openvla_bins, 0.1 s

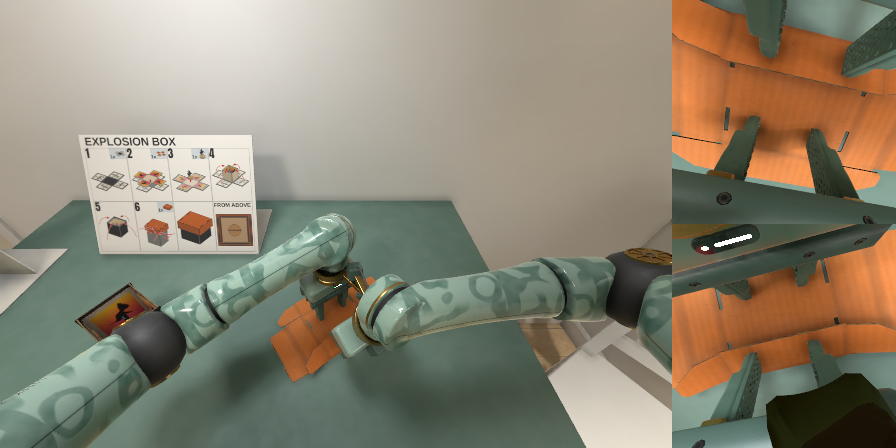R 30 213 517, -21 49 85, 83 -37 42, 45. L -11 180 573, 0 75 66, -82 38 -43, 45. Base. Camera 1327, 0 -75 -66

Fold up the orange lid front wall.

128 128 128 128 128 128 104 128 128 128 128 128 128 104 128 128 128
